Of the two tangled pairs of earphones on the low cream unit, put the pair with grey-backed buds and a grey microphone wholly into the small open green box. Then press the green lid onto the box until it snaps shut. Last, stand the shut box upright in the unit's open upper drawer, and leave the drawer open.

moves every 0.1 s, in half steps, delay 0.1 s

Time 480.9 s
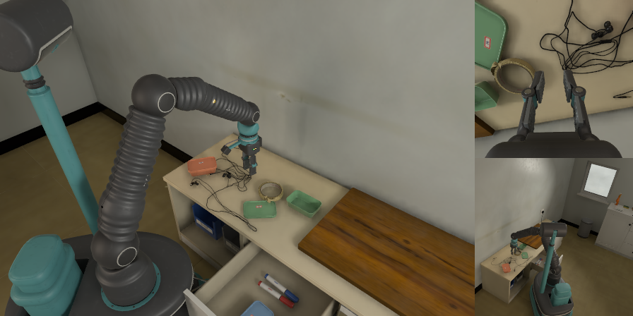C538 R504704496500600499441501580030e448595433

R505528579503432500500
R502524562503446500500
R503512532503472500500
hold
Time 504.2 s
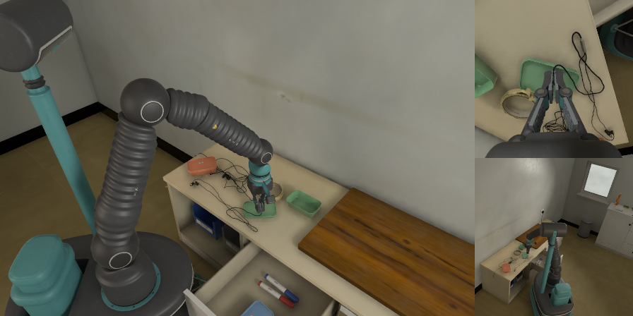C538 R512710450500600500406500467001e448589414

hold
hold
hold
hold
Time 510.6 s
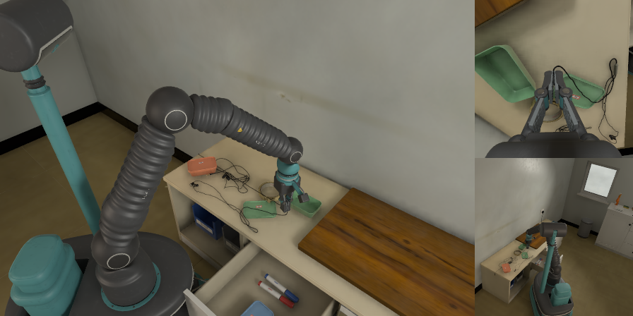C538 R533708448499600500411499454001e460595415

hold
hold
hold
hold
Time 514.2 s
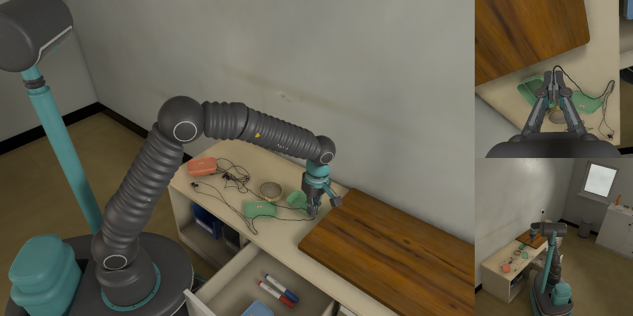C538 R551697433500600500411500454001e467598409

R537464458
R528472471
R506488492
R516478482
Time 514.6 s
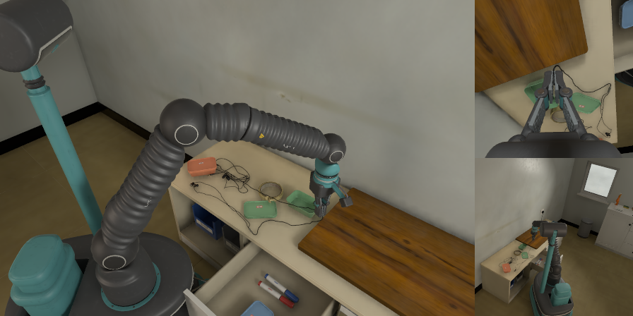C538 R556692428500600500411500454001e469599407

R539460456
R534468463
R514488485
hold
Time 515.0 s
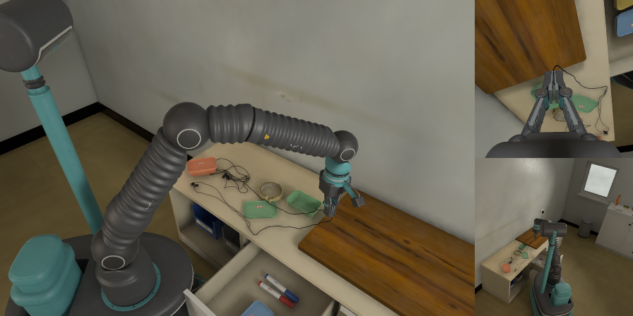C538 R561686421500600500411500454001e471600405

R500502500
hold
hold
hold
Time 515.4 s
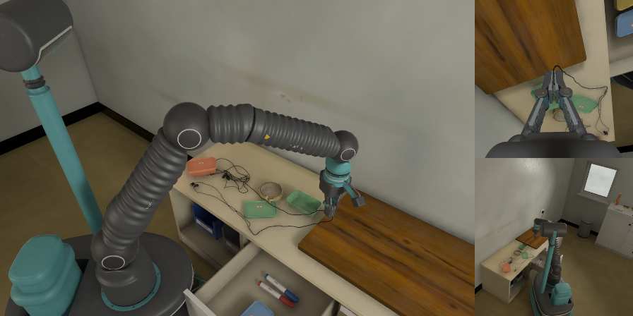C538 R561687421500600500411500454001e471600405

R490504510
R485500516
R494466501
R507436480
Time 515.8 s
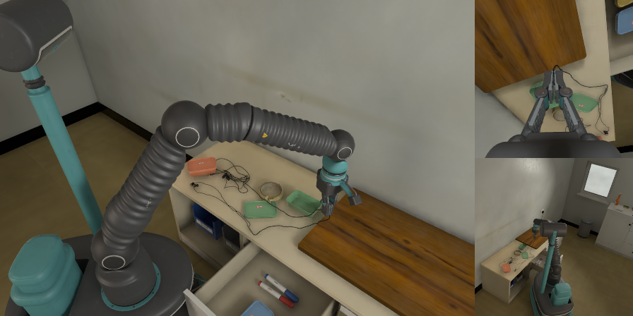C538 R560686423500600500411500454001e470599406

R501450488
R491482505
R494468498
R506436479
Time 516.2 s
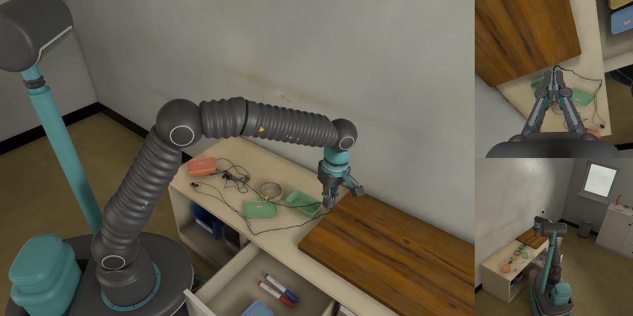C538 R559678422500600500411500454001e467598405

R501450488
R490484507
R496468499
R507434480
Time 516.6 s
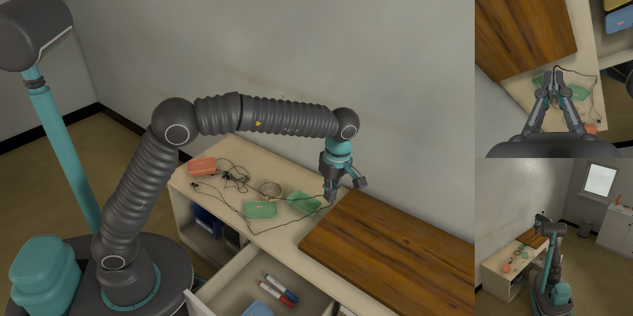C538 R559669421500600500411500454001e465596404

R501450488
R490484507
R496468499
R509434479
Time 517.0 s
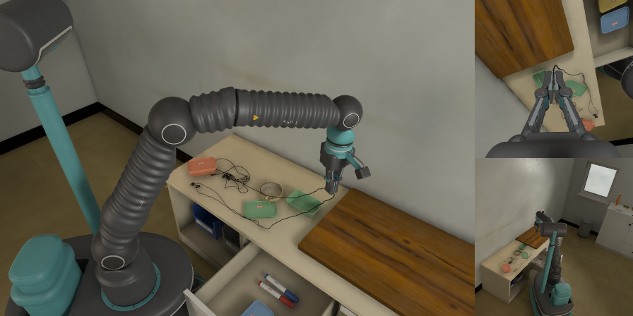C538 R559660419500600500411500454001e464595403

R509444479
hold
hold
R501500498
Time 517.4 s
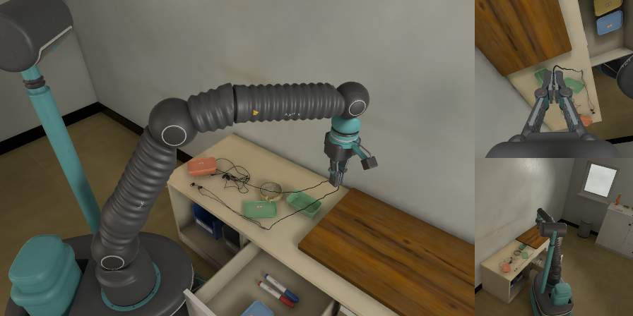C538 R560651416500600500411500454001e464595402

hold
hold
hold
hold
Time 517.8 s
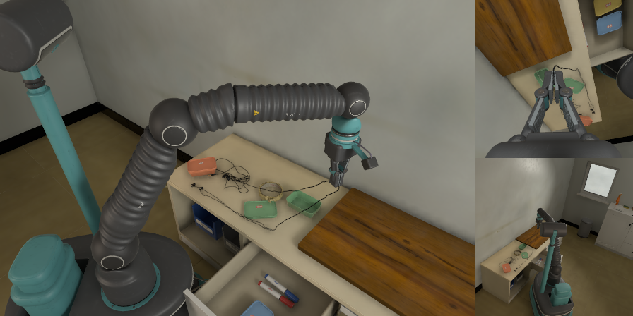C538 R560651416500600500411500454001e465596402

hold
hold
hold
hold
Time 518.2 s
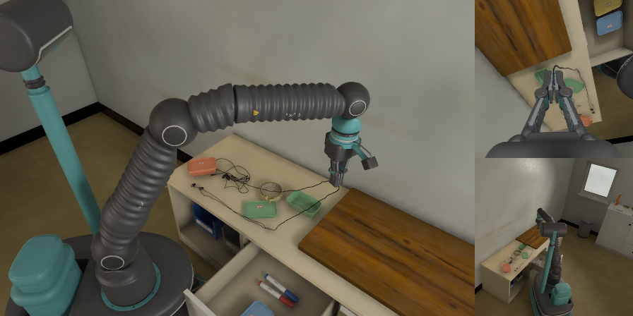C538 R560651416500600500411500454001e465596402

hold
hold
hold
hold
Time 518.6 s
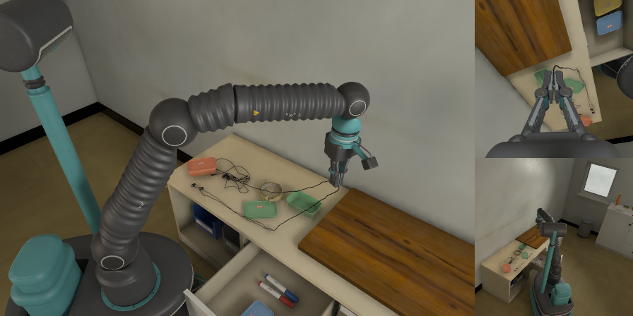C538 R560651416500600500411500454001e465596402

hold
hold
hold
hold
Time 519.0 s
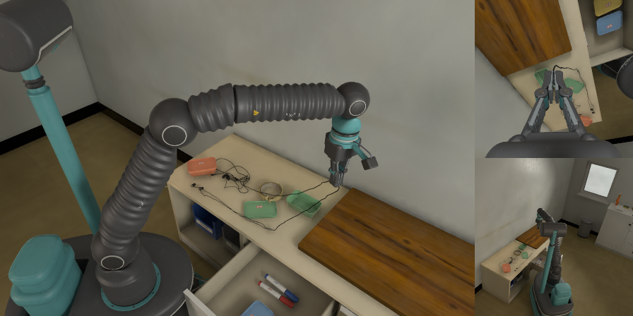C538 R560651416500600500411500454001e465596402

hold
hold
hold
hold
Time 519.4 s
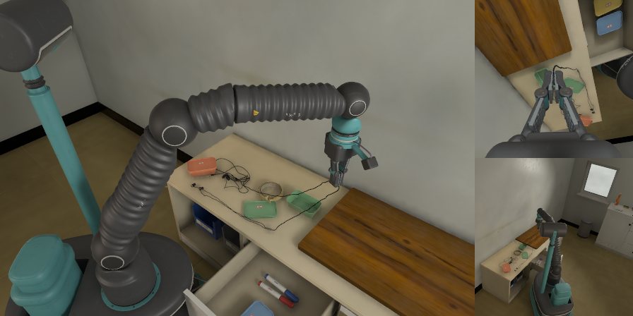C538 R560651416500600500411500454001e465596402

hold
hold
hold
hold
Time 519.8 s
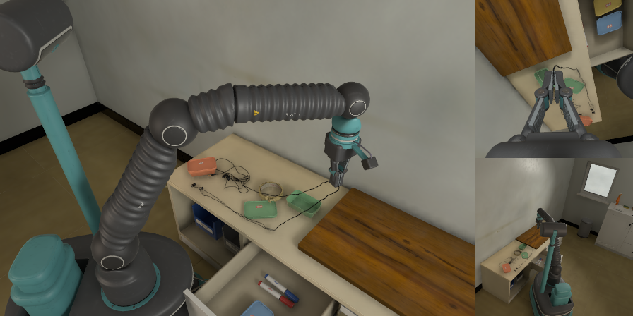C538 R560651416500600500411500454001e465596402

hold
hold
hold
hold
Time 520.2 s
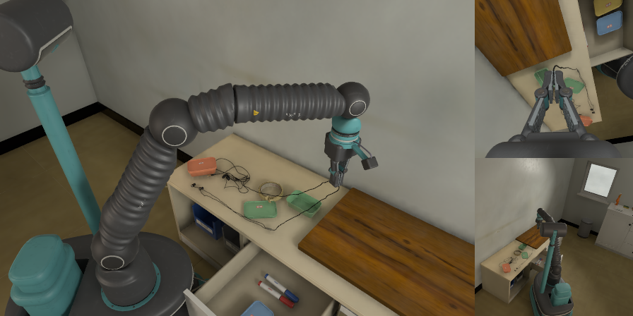C538 R560651416500600500411500454001e465596402

R487478513501500496500
R474454528502498491500
R460430540504496485500
R455422546504494485500
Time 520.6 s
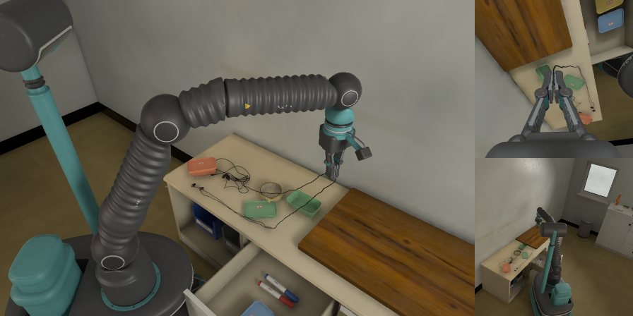C538 R557645420504600501412504453001e461593402

R449414549505494484500
R451416551505494484500
R451414551503494482500
R450416552503494482500
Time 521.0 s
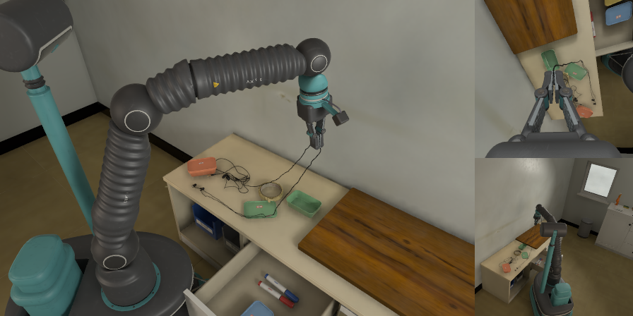C538 R546628430516599504415516450001e446587403

R447424553505494484500
R448432551507494485500
R450438552509494485500
R449442554512492481500
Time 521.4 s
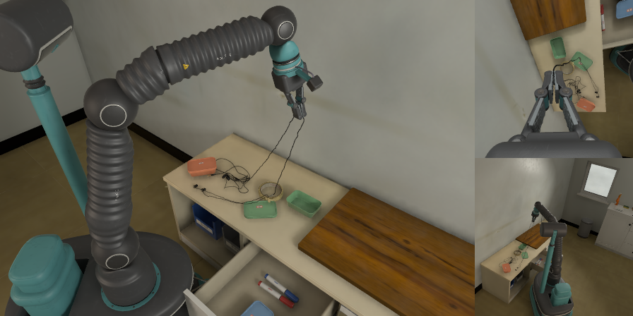C538 R535612441528596508420528447001e434584403

R446448554513492483500
R443450555512494484500
R445450556512494484500
R447450553511494483500
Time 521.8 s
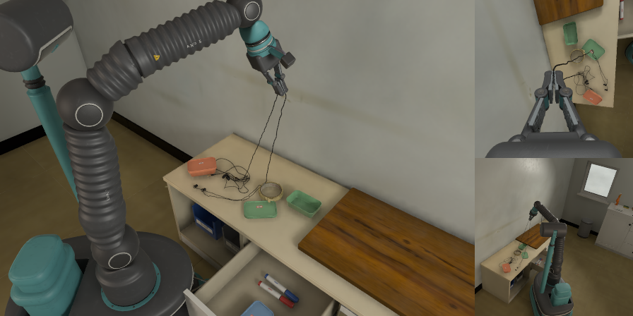C538 R524601453539590518427542446001e422581400

R456454544511494486500
R463460535509494489500
R471464528509496492500
R475466523509498495500
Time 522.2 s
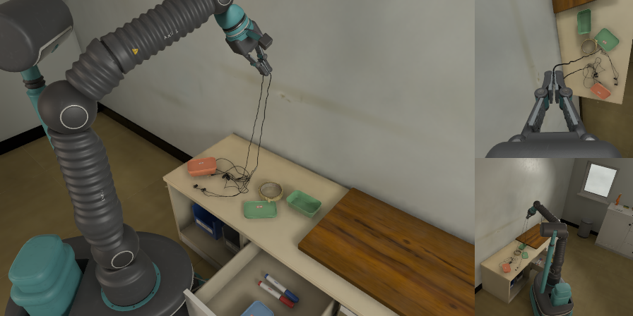C538 R515591462547584525434553446001e415581396

R477466520508500496500
R479470517506498495500
R487482510
hold
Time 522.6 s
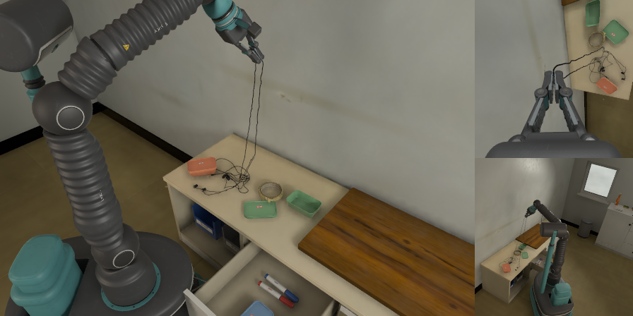C538 R510585466550581530437558449001e413581395

hold
hold
hold
hold
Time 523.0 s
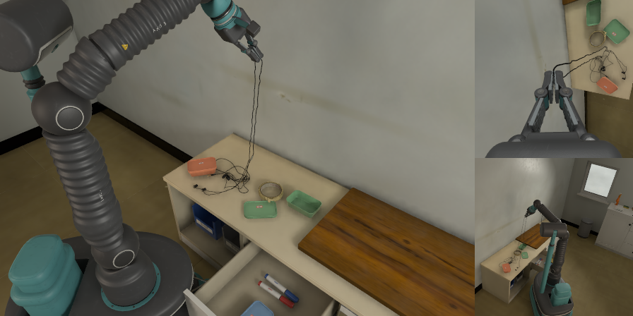C538 R510585466550581530437558449001e413581395

hold
hold
hold
hold
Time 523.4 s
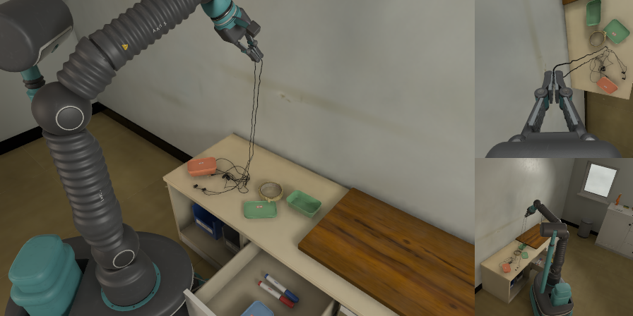C538 R510585466550581530437558449001e413581395

hold
hold
hold
hold
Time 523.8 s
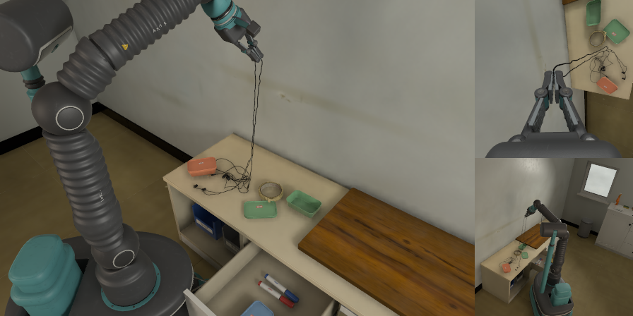C538 R510585466550581530437558449001e413581395

hold
hold
hold
hold
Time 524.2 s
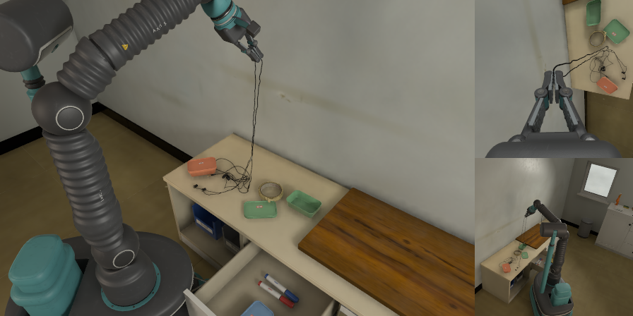C538 R510585466550581530437558449001e413581395

R501498473498504499500
R499496442497506498500
R499492419494508498500
R500492412492510497500
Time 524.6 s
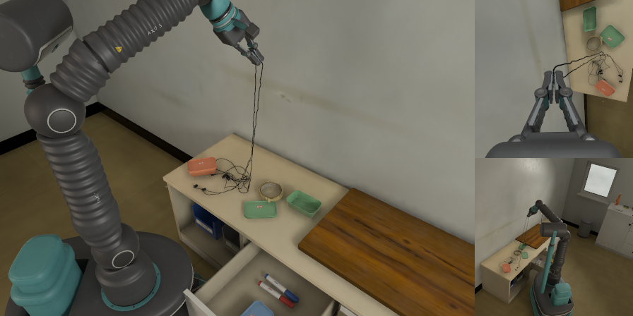C538 R510584458552581528436558450001e410581393

R502494408491510495500
R503492407491510495500
R514494410490510497500
R523496411490510497500
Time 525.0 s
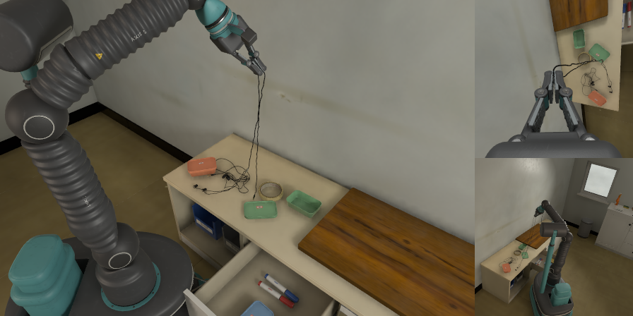C538 R511583439556581519434557451001e403581390

R533498417492512497500
R540498425498514496500
R548498431498516496500
R554500436498514496500
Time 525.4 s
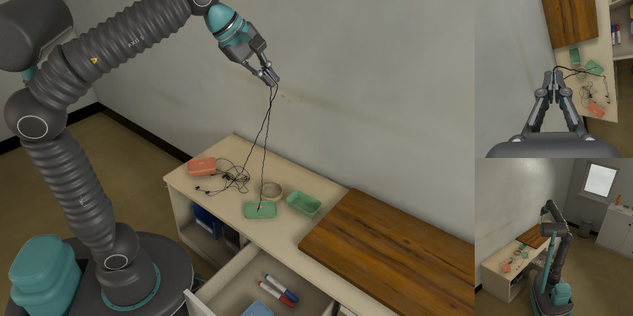C538 R518582422559580512431557455001e402581391

R558500438498514496500
R559500439498514496500
R559500442498514496500
R559500442498512496500
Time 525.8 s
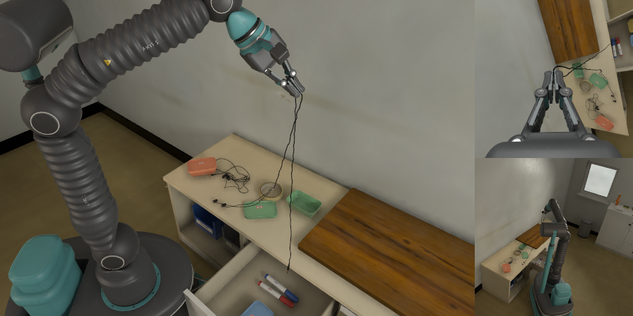C538 R530582409561579505429558461001e408581394

R559500442496512495500
R558500441496514495500
R552500449498512496500
R540500458500510497500
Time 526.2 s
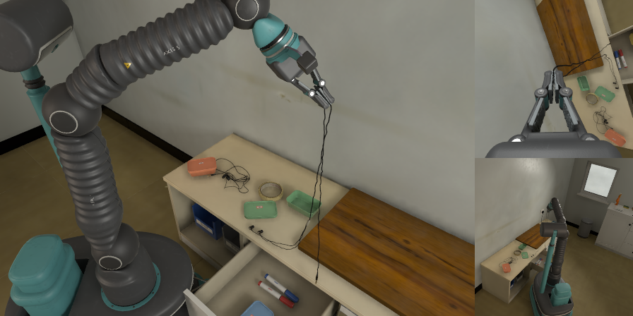C538 R542582397564577498427559467001e418581394

R523500477498506499500
hold
hold
hold
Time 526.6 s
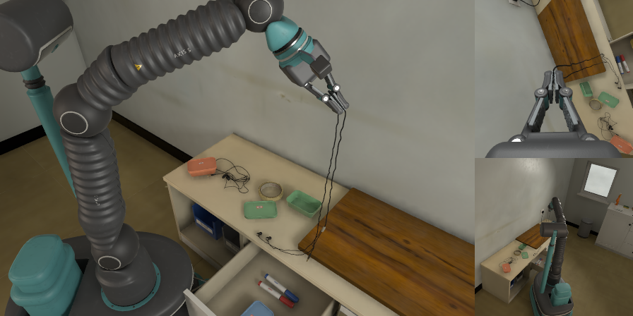C538 R546582393564577496426560469001e423581394

hold
hold
hold
hold
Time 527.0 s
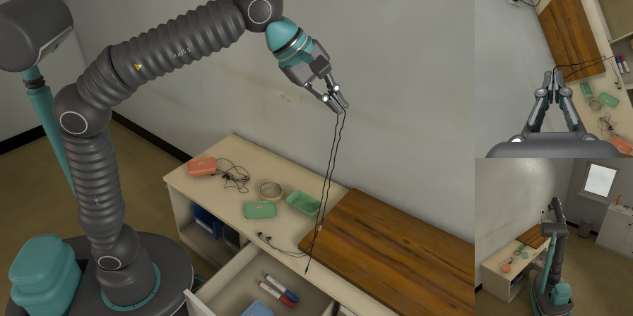C538 R546582393564577495426560469001e423581394

hold
hold
hold
hold
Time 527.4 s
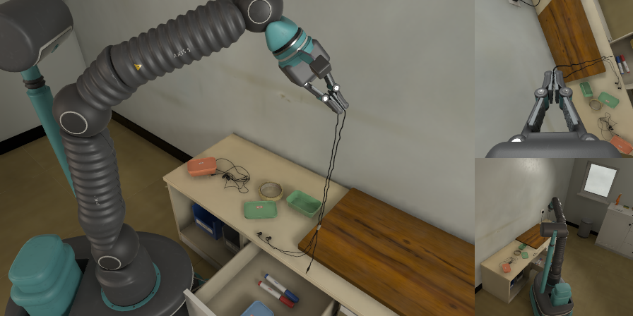C538 R546582393564577495426560469001e423581394

hold
hold
hold
hold
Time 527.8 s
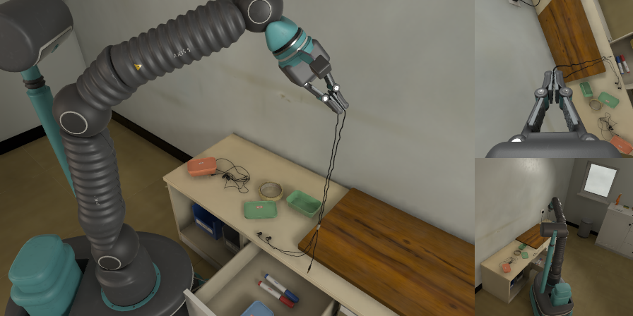C538 R546582393564577495426560469001e423581394

hold
hold
hold
hold
